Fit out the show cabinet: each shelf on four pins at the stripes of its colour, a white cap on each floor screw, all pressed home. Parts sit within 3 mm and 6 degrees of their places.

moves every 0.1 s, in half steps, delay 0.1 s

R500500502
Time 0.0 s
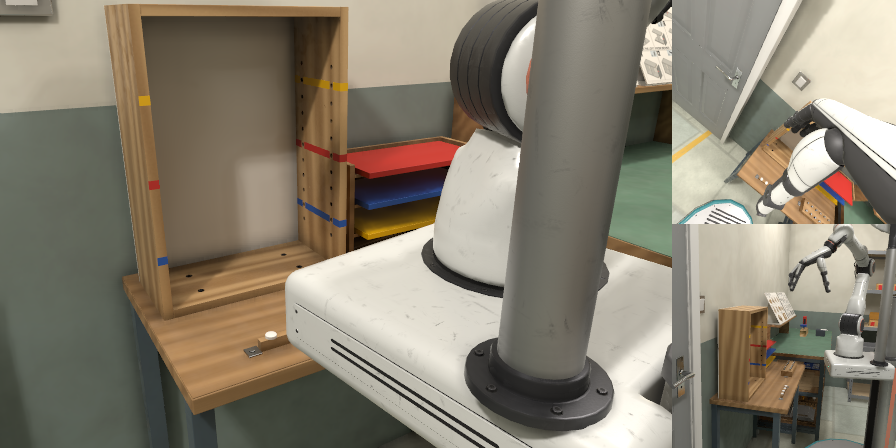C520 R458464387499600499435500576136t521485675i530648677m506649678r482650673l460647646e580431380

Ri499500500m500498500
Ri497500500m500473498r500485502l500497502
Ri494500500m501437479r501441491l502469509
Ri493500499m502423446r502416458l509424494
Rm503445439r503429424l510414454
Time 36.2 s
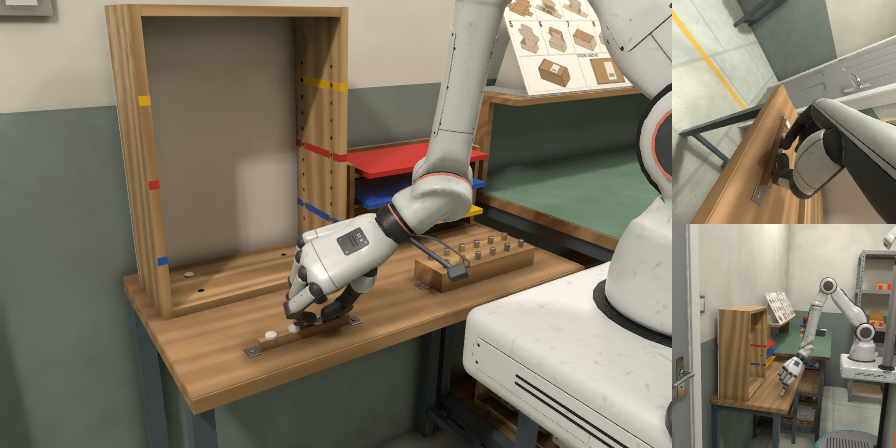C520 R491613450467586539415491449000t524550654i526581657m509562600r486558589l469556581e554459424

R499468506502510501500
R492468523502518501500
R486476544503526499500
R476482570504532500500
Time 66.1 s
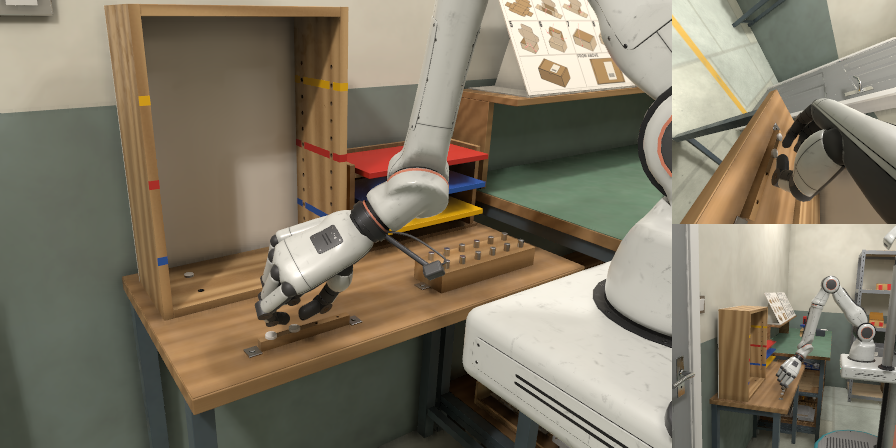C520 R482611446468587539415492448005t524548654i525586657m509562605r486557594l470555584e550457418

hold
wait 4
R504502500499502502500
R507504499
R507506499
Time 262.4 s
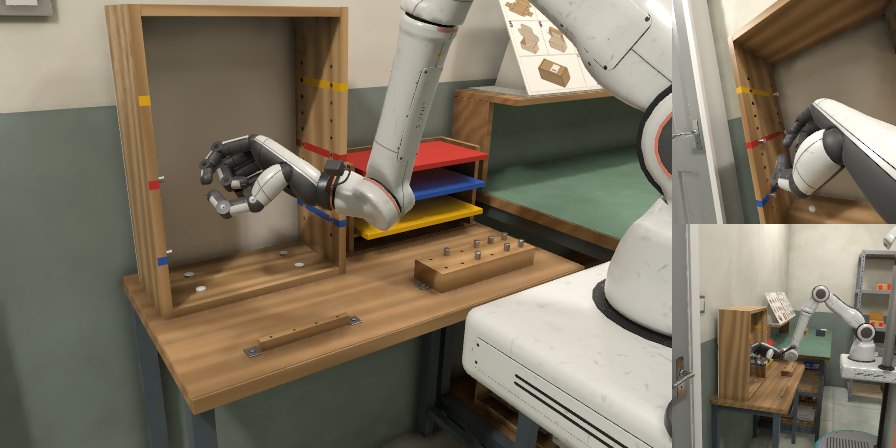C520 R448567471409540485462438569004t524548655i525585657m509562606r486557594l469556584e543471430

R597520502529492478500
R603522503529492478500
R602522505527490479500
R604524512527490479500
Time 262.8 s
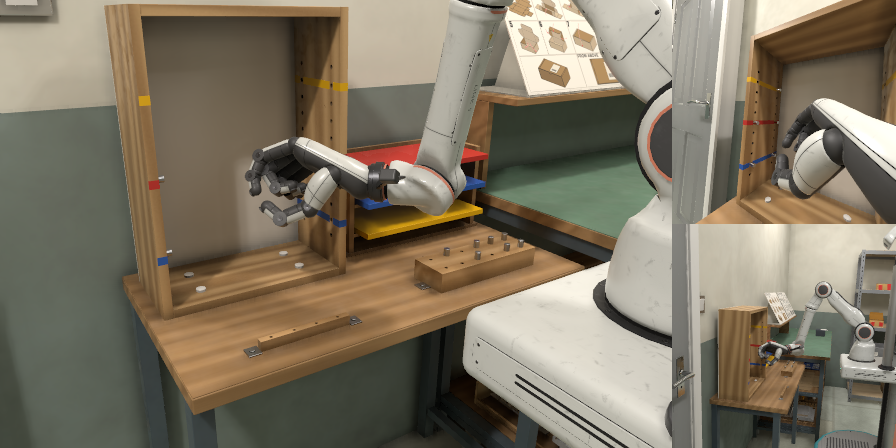C520 R467571472417555491450433554004t524548655i525585657m509562606r486557594l469556584e556465433

R602524516527490479500
R599524523524492480500
R598524529524492480500
R599524534525490478500
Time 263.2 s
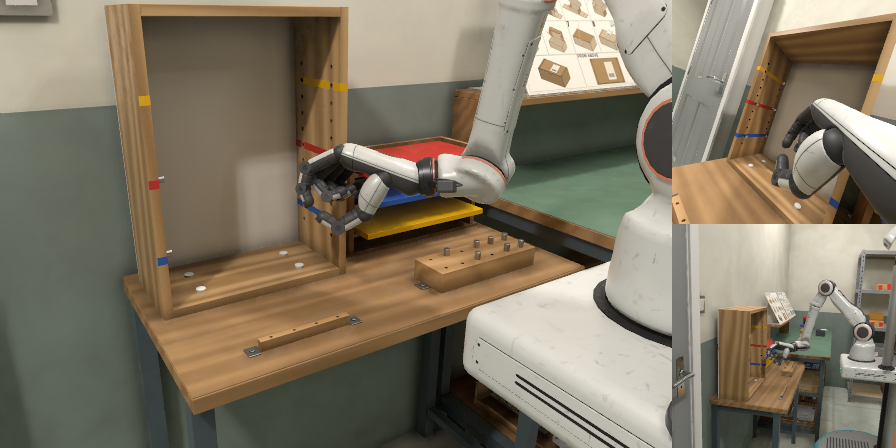C520 R492579477428569500435433536004t524548655i525585657m509562606r486557594l469556584e569462435

R597522537525492478500
R596522541523492477500
R595522543523492477500
R592522544523492477500
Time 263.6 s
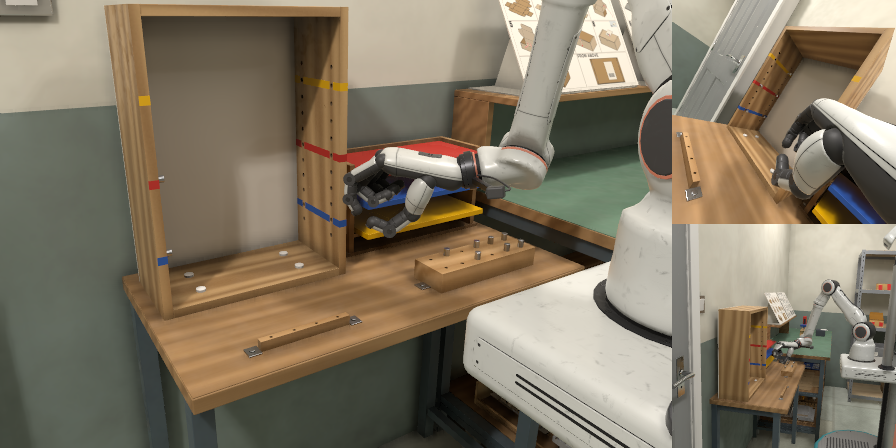C520 R514584486439579510424439519004t524548655i525585657m509562606r486557594l469556584e581461436

R592524544524492475500
R594524545524490475500
R591524546524490475500
R588528544526490474500
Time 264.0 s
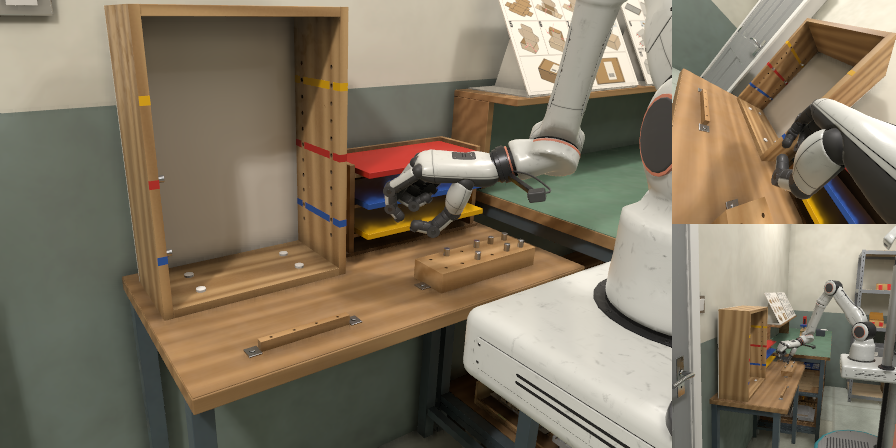C520 R534590496452585521414450504004t524548655i525585657m509562606r486557594l469556584e591462437

R581532539527490472500
R568534534524488473500
R552532527522488475500
R532528516518490479500
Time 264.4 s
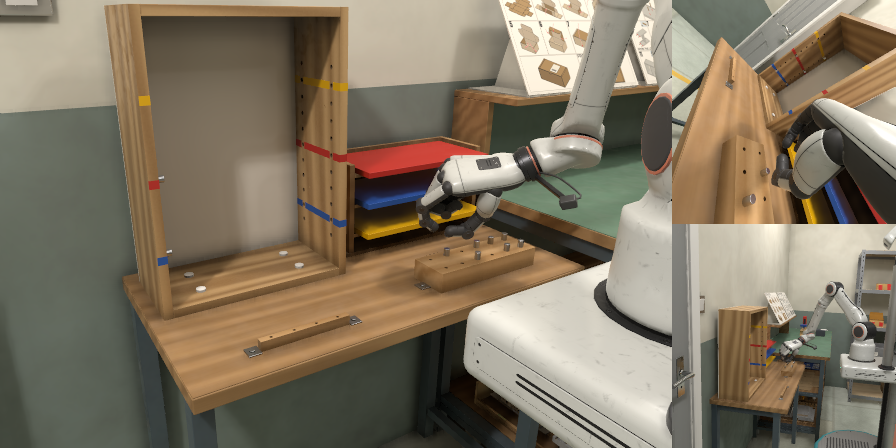C520 R552598505465587534406467488004t524548655i525585657m509562606r486557594l469556584e597464438

R515522506513492484500
R504518502
R500512500502498496500
R501508498
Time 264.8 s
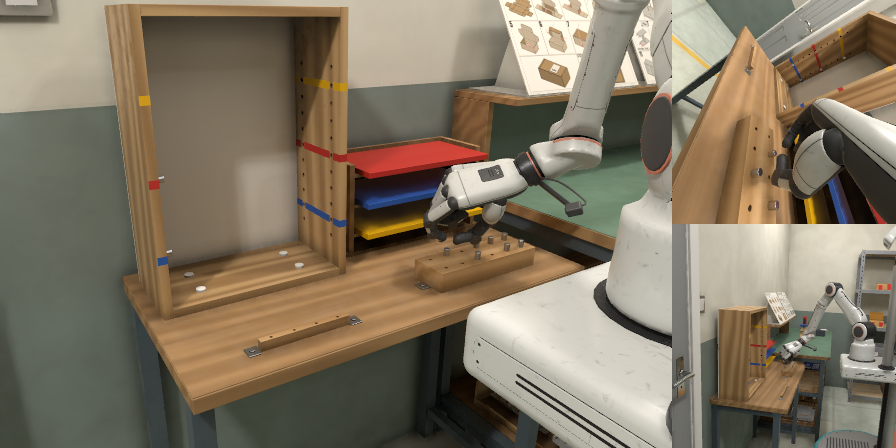C520 R555603507471587539405477481004t524548655i525585657m509562606r486557594l469556584e597465439

hold
hold
R498498499
hold
hold
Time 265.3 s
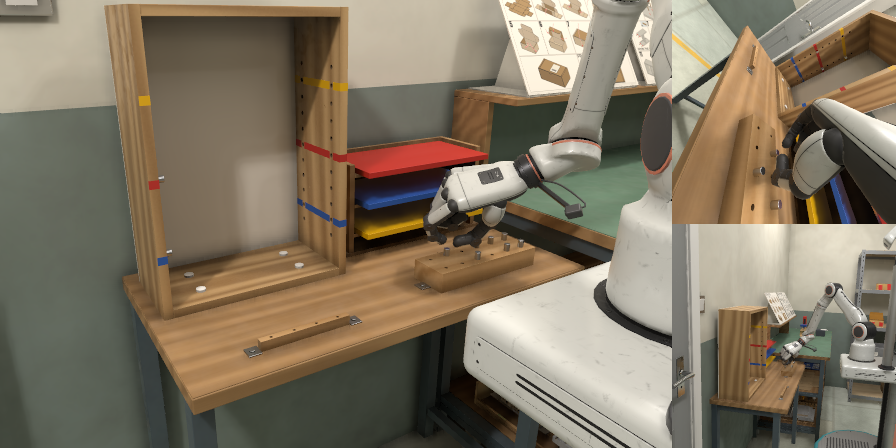C520 R555604507471587539405477481004t524548655i525585657m509562606r486557594l469556584e597465440

hold
hold
hold
R499498497
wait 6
R502504496
R502510496501502498500
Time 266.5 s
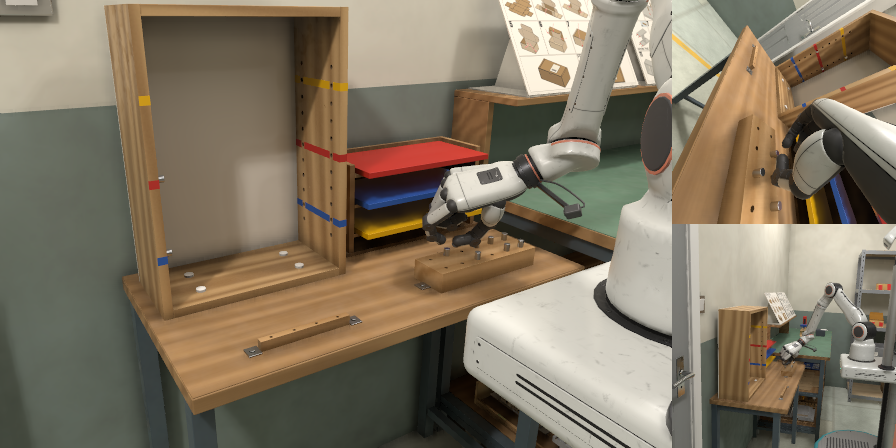C520 R555604507471587539405477481004t524548655i525585657m509562606r486557594l469556584e597465440

R502512496
R500510496
R501506498
R501504498
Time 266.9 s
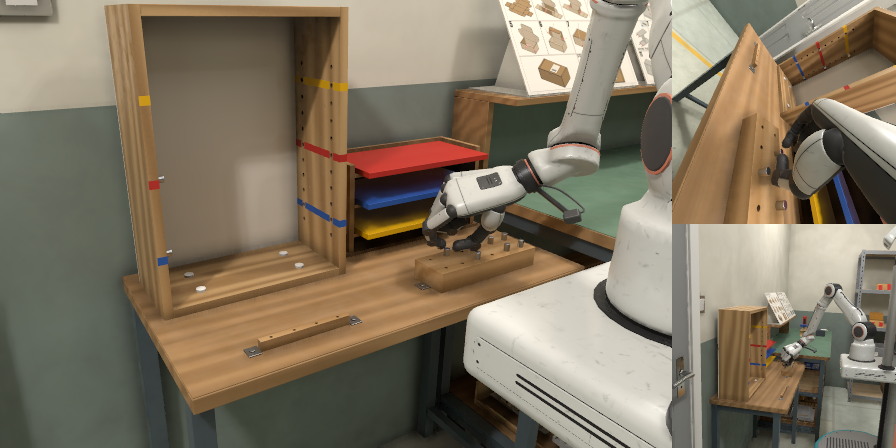C520 R555606507472588539404478482004t524548655i525585657m509562606r486557594l469556584e597466441

hold
hold
Rt500502500i500497500
Rt500504500i500495500
hold
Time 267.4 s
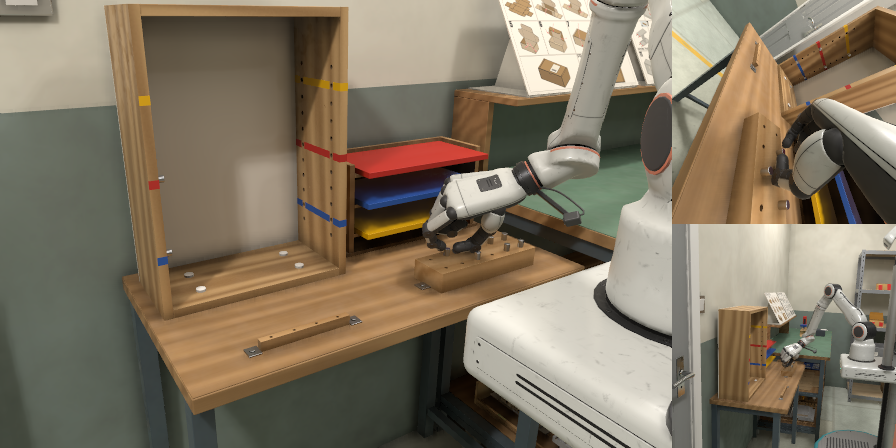C520 R555607507472588539404478482003t524549655i525585657m509562606r486557594l469556584e597467441

Rt500504500i501495500
Rt500504500i500499500
hold
Rt500500499
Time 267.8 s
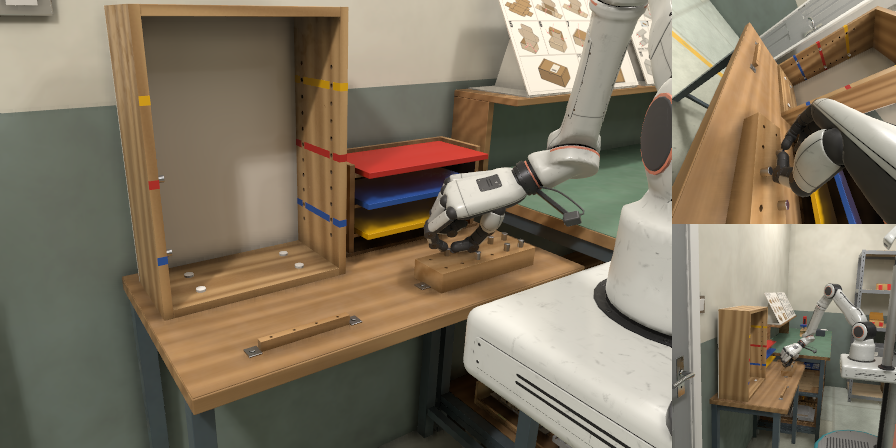C520 R555607507472588539404478482000t524553655i526581657m509562605r486557594l469556584e597467441

Rt500500499i500497499m500500498r500500499l501500499
Rm500500497r500500497l501500498
Rm500500496r500500496l501500497
Rm500500497l500500497
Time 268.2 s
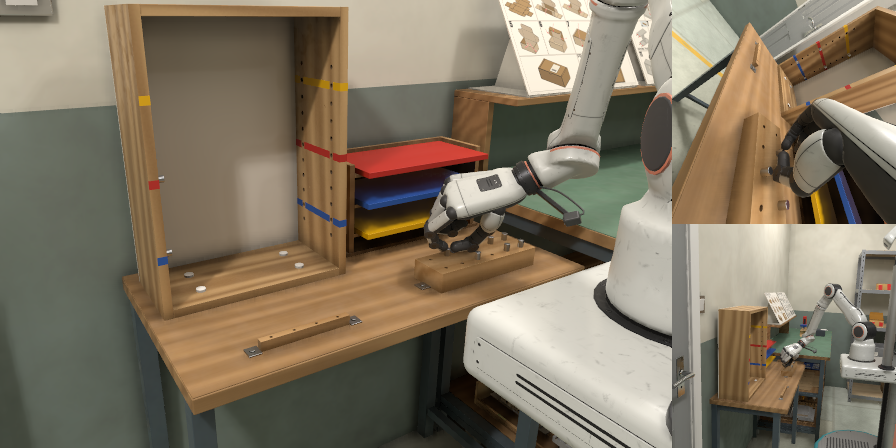C520 R555607507472588539404478482000t524554655i526580657m509562604r486557593l470556583e597467441

Rr500501498
Rm500500498
hold
R500496500r500500499
R500494500
R501488498
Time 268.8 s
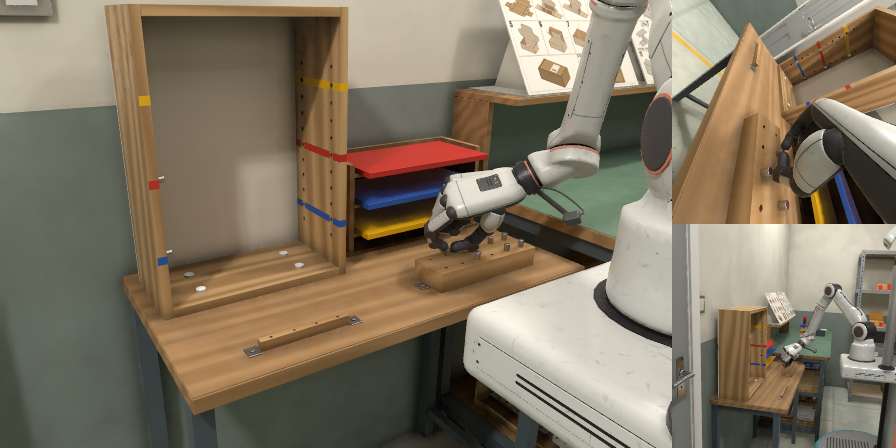C520 R555606507472588539404478482000t524553655i526580657m509562600r486558589l470556581e597467441

R501482498499500502500t500502499
R499472497498502504500
R495462496495504507500
R479452489489506515500
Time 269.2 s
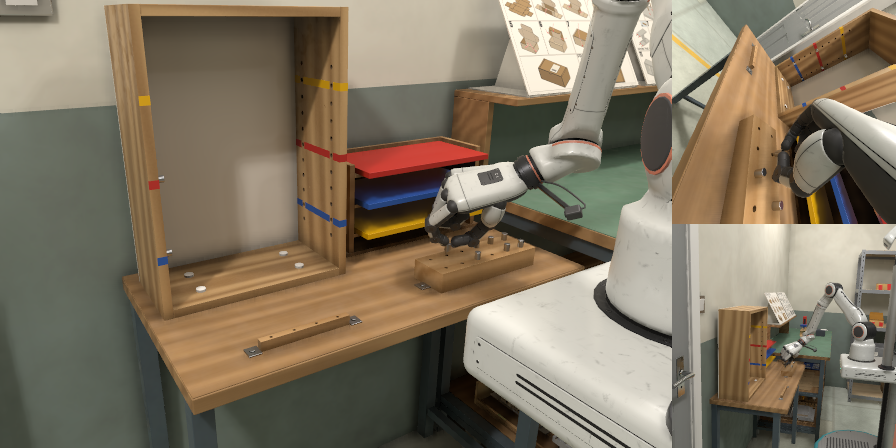C520 R555603507471587539404477482000t524553655i526579657m509562600r486558589l470556580e597465439

R460448481486508522500
R441444475483510525500
R429444467482508527500
R422444464482506527500
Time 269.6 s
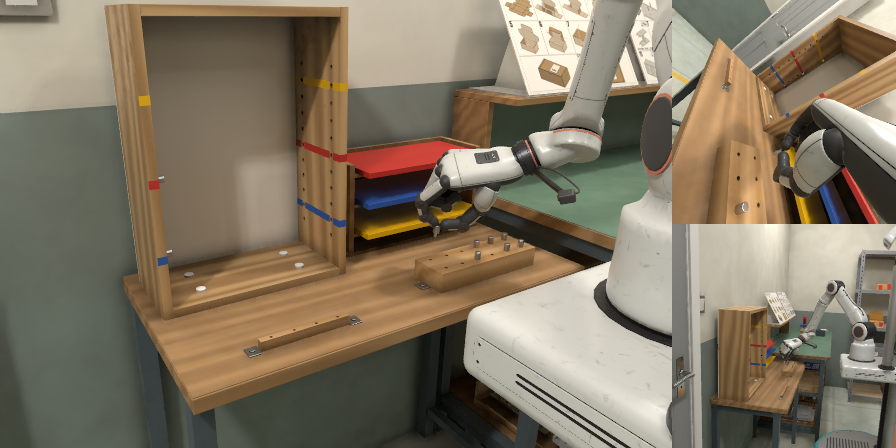C520 R547592503461586532408462491000t524553655i526579657m509562600r486558589l470556580e595461436

R420448463484506526500
R417448465484504526500
R417450465484504526500
R416450462483504525500
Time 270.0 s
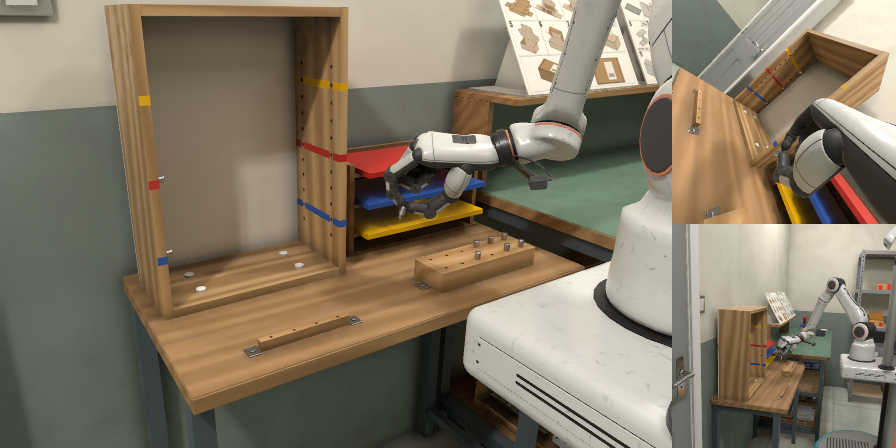C520 R529580495447582524416446501000t524553655i526579657m509562600r486558589l470556580e589457432

R416452462483504523500
R417452465485502524500
R417452465485502524500
R416452466485504524500
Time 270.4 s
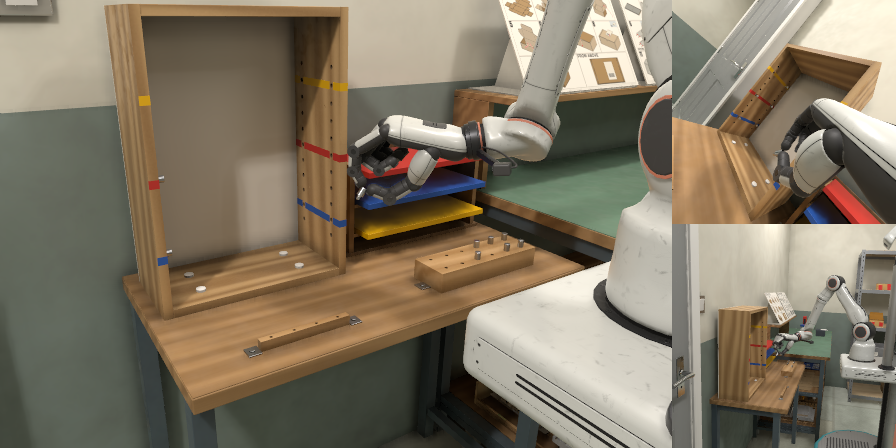C520 R509569487435574515426433511000t524553655i526579657m509562600r486558589l470556580e582454428

R416450468483504523500
R416450473483502523500
R415450475483502523500
R414450478483504525500
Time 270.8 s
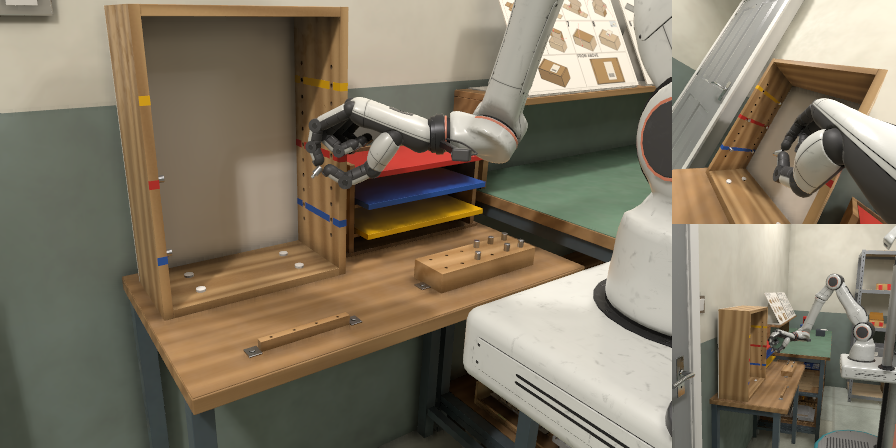C520 R491558480424565508438424521000t524553655i526579657m509562600r486558589l470556580e574453425

R414450483483504525500
R413450489481504524500
R412448493480504526500
R411448494479504528500
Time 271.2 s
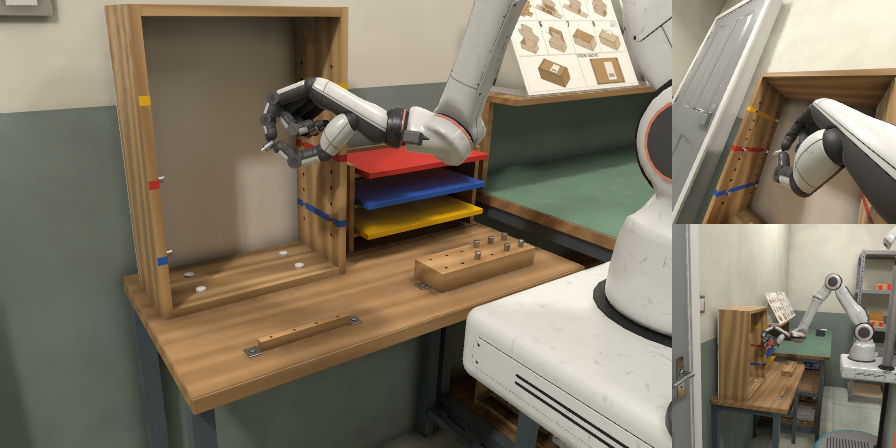C520 R471546476414552502452419534000t524553655i526579657m509562600r486558589l470556580e565453422

R413452495477504527500
R415454496477504527500
R417458495477504527500
R427466493476504527500
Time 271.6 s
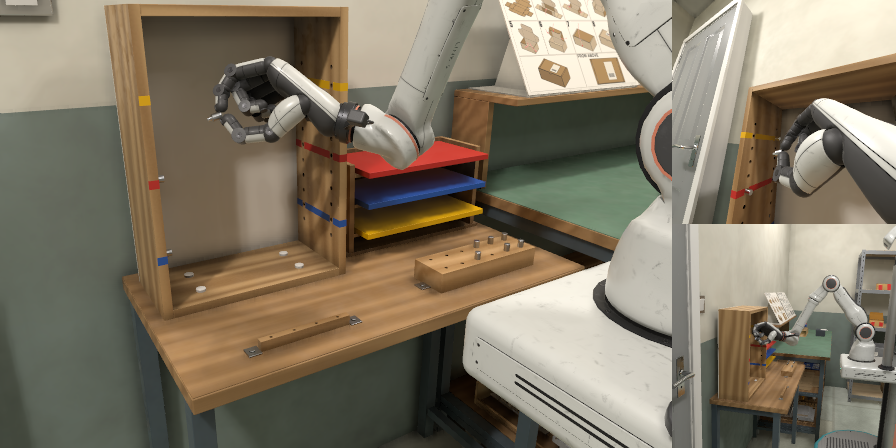C520 R451535475406534497469418548000t524553655i526579657m509562600r486558589l470556580e555456421

R441476490476506525500
R456484490481504520500
R471492492487504516500
R482498492492502509500
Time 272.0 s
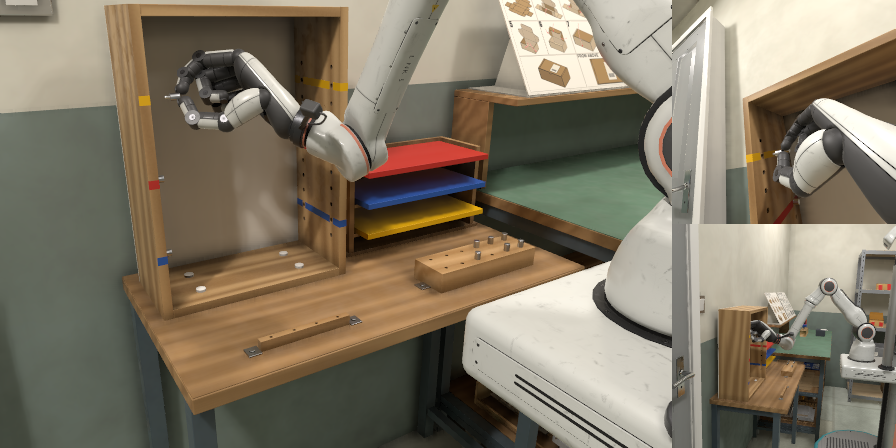C520 R437528473402517494484424562000t524553655i526579657m509562600r486558589l470556580e545461419

R489498491
R494498493
hold
hold
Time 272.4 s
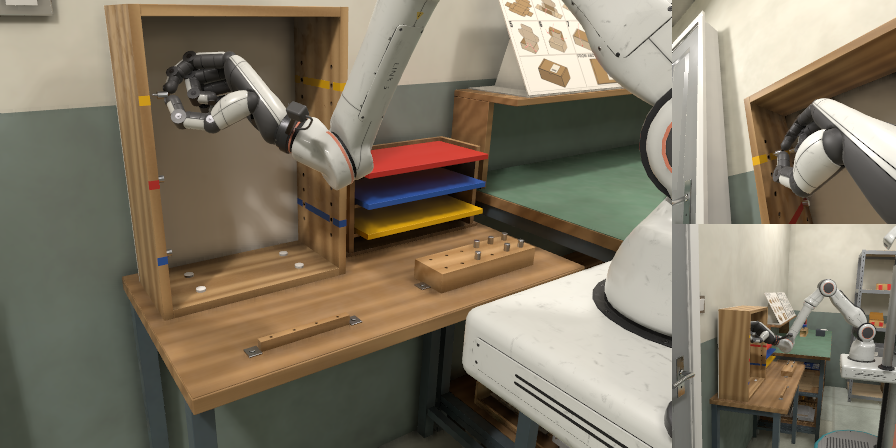C520 R434528472401512494487425565000t524553655i526579657m509562600r486558589l470556580e542463419

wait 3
R504496500
hold
hold
R504498500
hold
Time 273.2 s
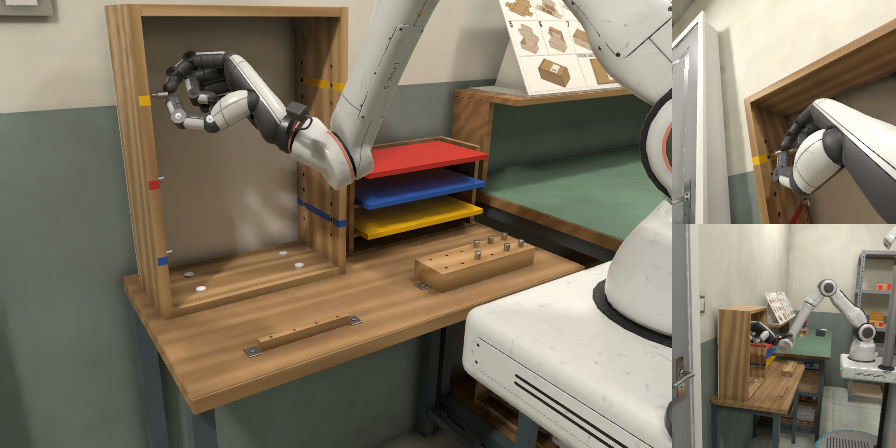C520 R434528472401512495487425565000t524553655i526579657m509562600r486558589l470556580e542462419

hold
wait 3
R500500496501498498500t501504498i500497498m500500499l500501499
R499502493502498496500t502506497i501495497m500500496r500501496l501501497
R497500492l501501497
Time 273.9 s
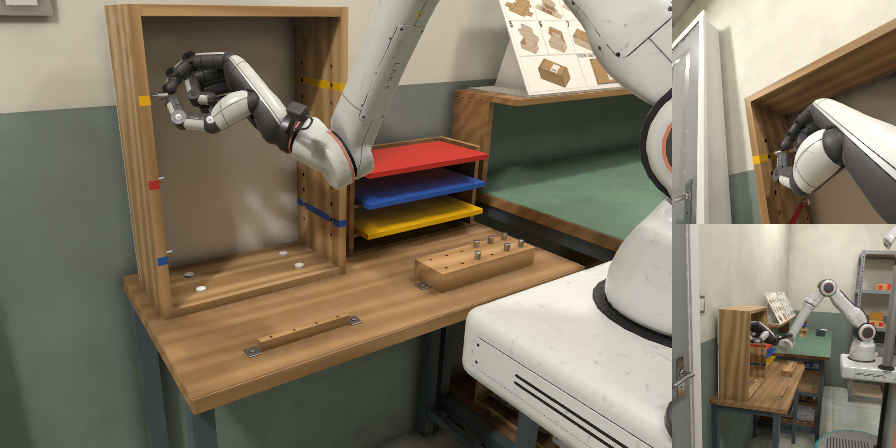C520 R434528472401513494486425565000t524554655i526579657m509562599r486558588l469556580e542462419

R496498494m500500496r500501496l501501497
R493498495i501495498m500500496r499501496l500501497
R493498495m500500496r499501496l500501497
R494498493m500501496r499501496l500501497
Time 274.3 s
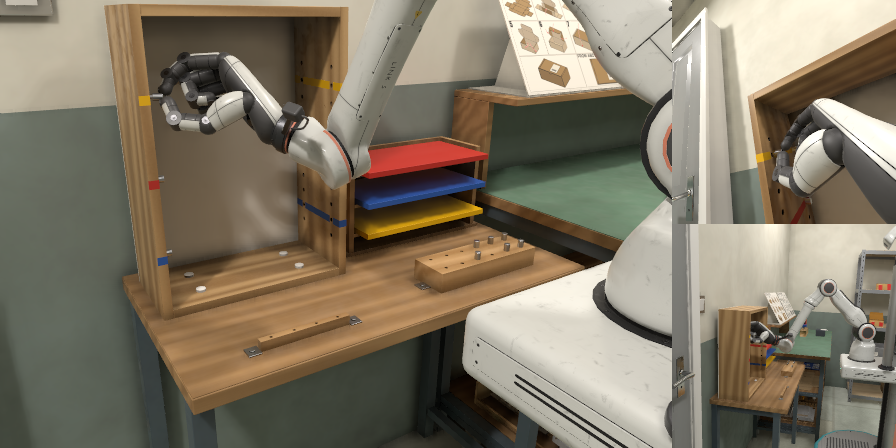C520 R432529470401514494485425565000t525554654i526579657m509562593r486559583l470558575e542462418

R495498491
R491498490t501507497i501494497m500502498r500502498l500501498
R489500489t501508496i501493496
Rt501509496i501491495m500501499
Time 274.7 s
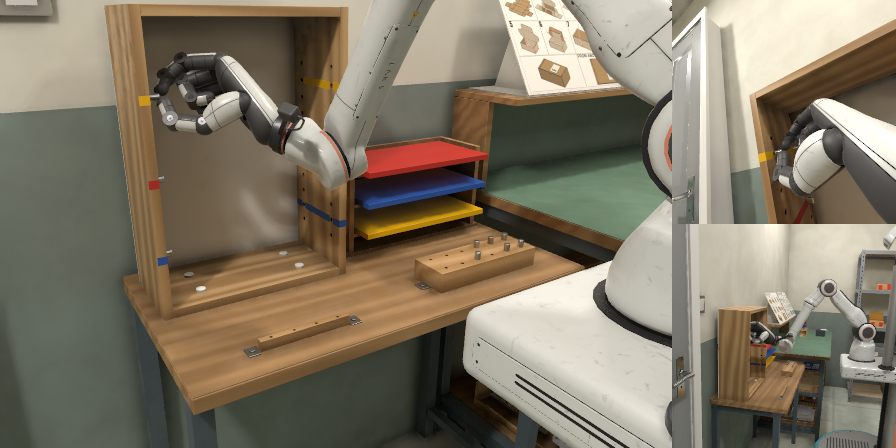C520 R431529470401514494486425565000t525554654i526580657m509564590r486560580l469559573e541462418

R493498491503498499500t501510496i502489495
Rt501511495
Rt502512495i503487494
Rt502515493i503484492
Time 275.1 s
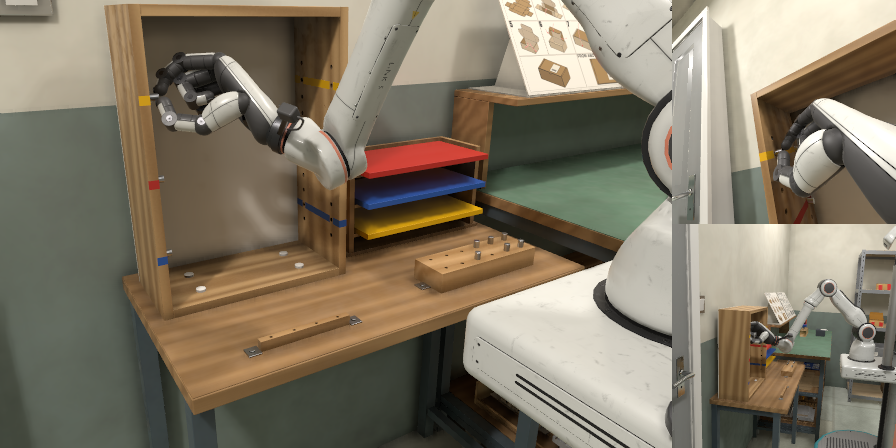C520 R431529470401514494485425564000t524555654i526580657m509564589r486561580l469559572e541463418

R491500490t504522488i505477486m500499501l501500501
R488500486t504524486i505475484
R485500485m500500499
R483500484
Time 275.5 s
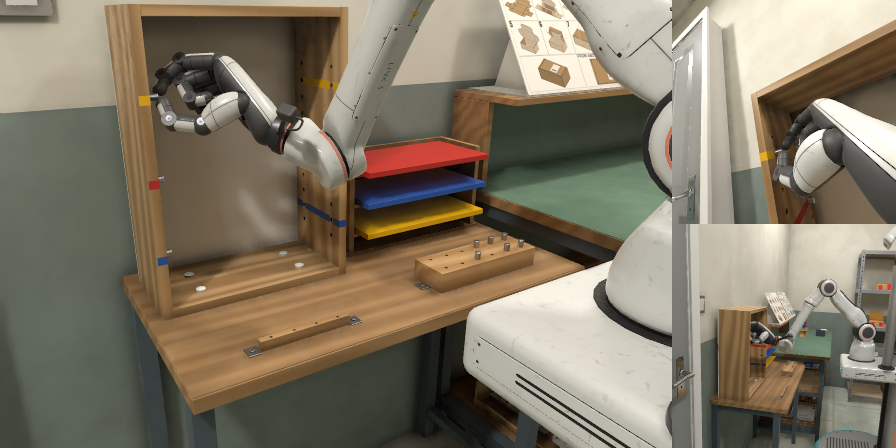C520 R431529469401514494485425564000t524555654i526581657m509563590r486561580l469559573e541463417

R483500484i506474484l500500499
R487500484
R486500483
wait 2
R495498491500500500500t502513494i503486493
R501498498t500499500i500499500
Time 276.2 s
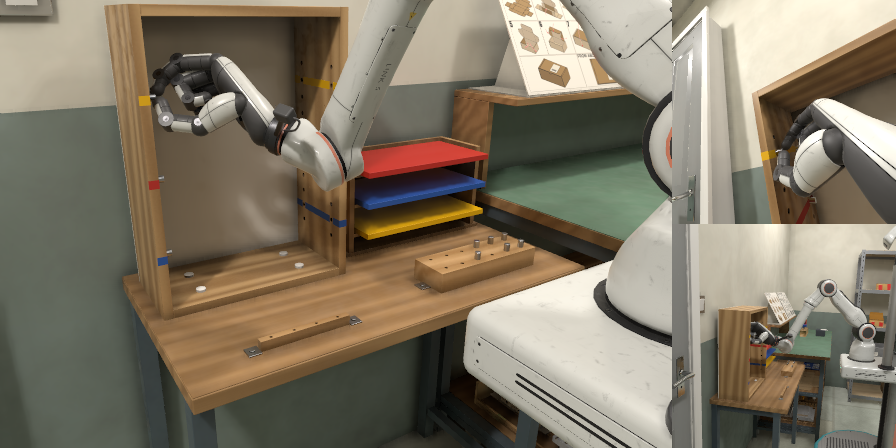C520 R430529469401514494486425565000t524555654i526581657m509564589r486561579l468559572e540463417

R504498500i500501500
R504498500t500498500i500502500
R510500502t500497500i500503500
R515502504t500496500i500503500
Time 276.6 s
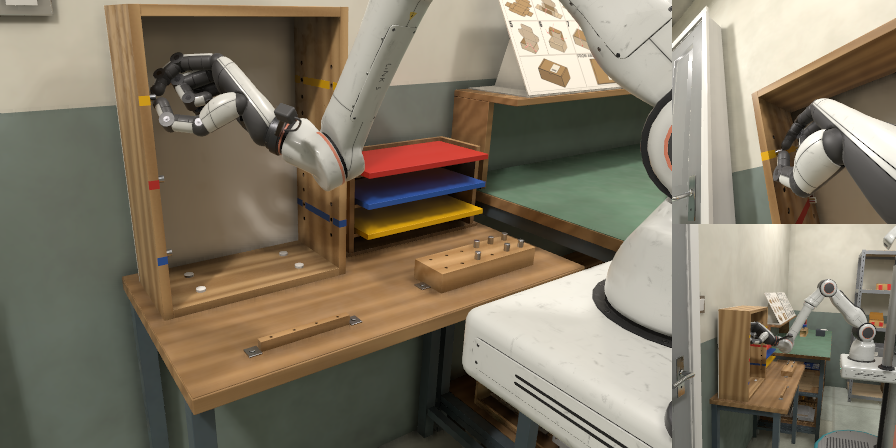C520 R430529469401514494485425565000t524554654i526582657m509564589r486561579l468559572e541463417

R517508501t500492500i499507499m500498506r500497504l501498504
R514512493t500493501m500497510r500496505
R507512490i499504500m500497511r500497509l501497508
R499506491m499500509r500499506l500499505
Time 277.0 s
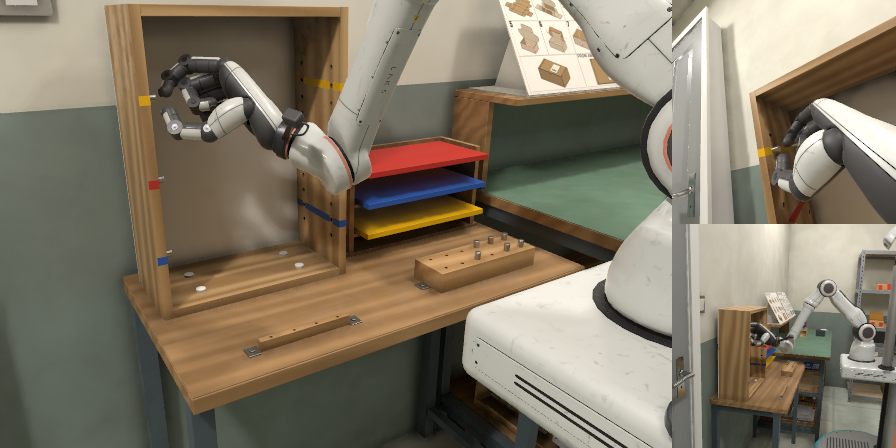C520 R433531469401514494485425565007t524547654i525588656m509562594r486558583l469558575e541463418

R495502491m499501507l501499503
R494500493m500500503r500500503l501500502
R492498492i500499500m500501503r500500503l501500502
R488498488i500499500r500500503l500500502
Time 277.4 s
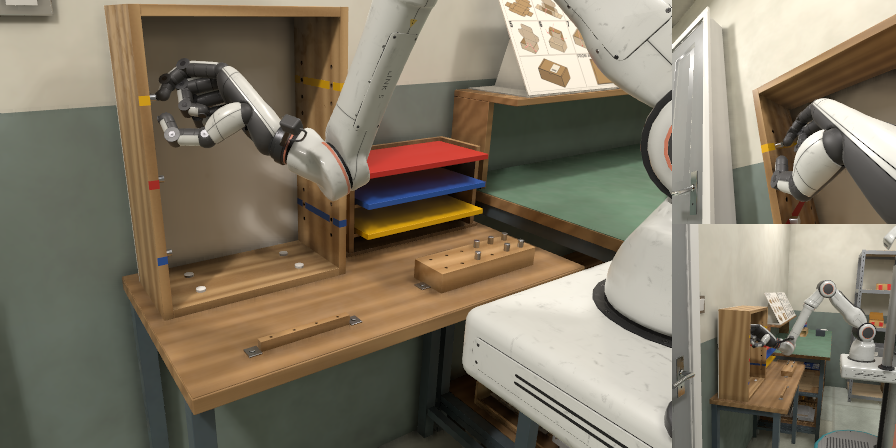C520 R432532468401514494486425565009t524545655i525590657m509561604r486557589l469556580e540464418

R483500484r500500503l500500503
R480500481i500499501
R482500481
Rl501499501
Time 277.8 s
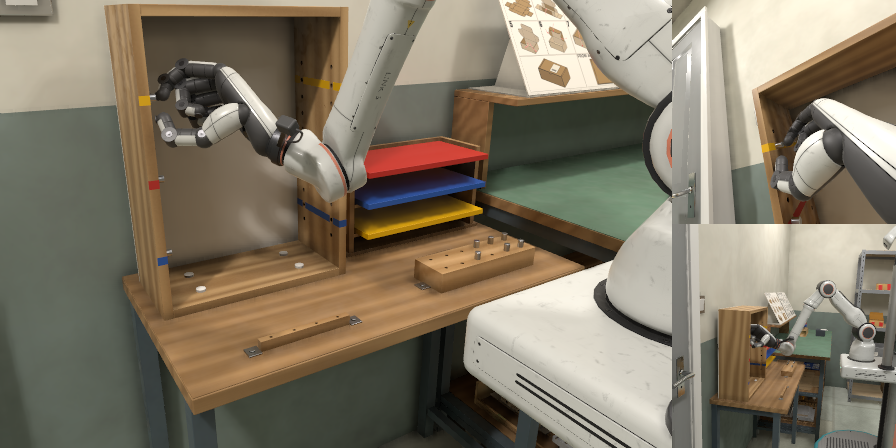C520 R431532468401513495487426566010t524545655i525590655m509562605r486557593l469556584e539464418

Ri500498503
hold
R484500482i499498504
R493500491503500499500
R503498499501500498500
